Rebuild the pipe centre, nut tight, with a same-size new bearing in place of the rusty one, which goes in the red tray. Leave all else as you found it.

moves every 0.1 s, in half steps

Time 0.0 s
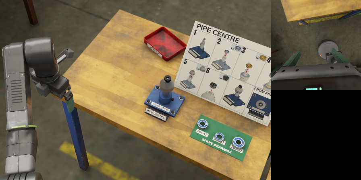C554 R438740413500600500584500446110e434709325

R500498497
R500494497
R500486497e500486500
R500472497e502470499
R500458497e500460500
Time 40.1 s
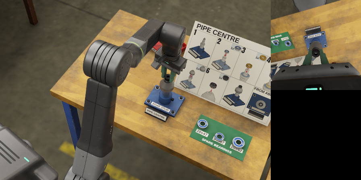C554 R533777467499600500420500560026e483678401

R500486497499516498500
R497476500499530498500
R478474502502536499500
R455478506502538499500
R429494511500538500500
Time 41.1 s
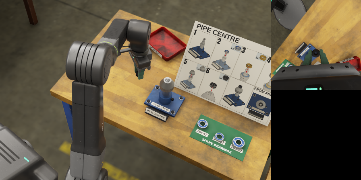C554 R502780473501600500468500595026e471675399

R423568514500538500500
R436580511501536502500
R454590507501536502500
R470596504501536502500
R484592500500536500500
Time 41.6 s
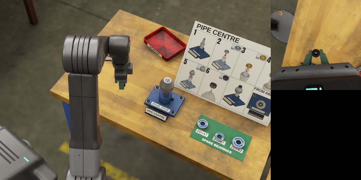C554 R487800476500600499499501600026e466681412

R494578499500532500500
R499552498500520500500
R500530497501508502518
hold
hold
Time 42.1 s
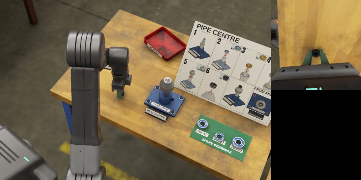C554 R486816476500600500519500598028e466686420

R502500499
hold
hold
hold
R500488497502510499500
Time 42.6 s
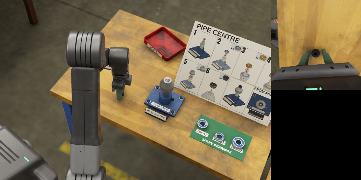C554 R486816476500600500519500598044e466687420

R500478497502522499531
R500460497500526500500
R502444499500528500500
R510418497500532500500
R521402494500534500500
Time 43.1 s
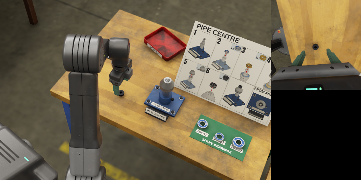C554 R488801476500600500545500589075e466681412

R541400490500534500500
R561410486500536500500
R580426484500538500500
R590440481500536500500
R599452479499536498500
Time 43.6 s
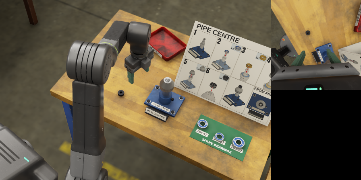C554 R505781473500600501570500571075e472676399

R603462478499536498500
R603472478500536500500
R599484479500534500500
R573506485500532500500
R541530490499530498500
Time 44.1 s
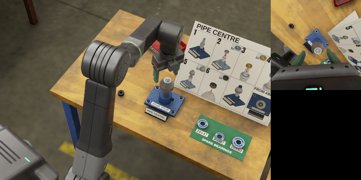C554 R530776467500600500590500544075e481677400

R516554495499528498500
R503568497500524500500
R499556498502514499500
R499532498
R497512497
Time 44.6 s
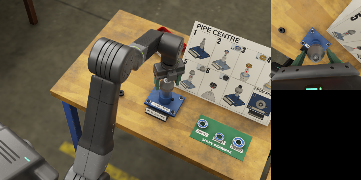C554 R533790467500600500596500528075e485680405

hold
hold
R500498500500500500471
hold
hold
hold
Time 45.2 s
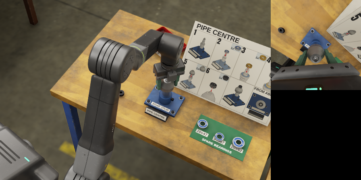C554 R533790467500600500596500528058e485681406

hold
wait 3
R499492498
R499486498
R499480498
R499474498
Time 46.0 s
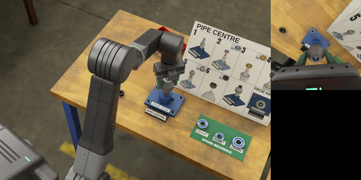C554 R533788467500600500596500528058e485680405

R499474498
R499476498
R499474498
R499466498
R499452498
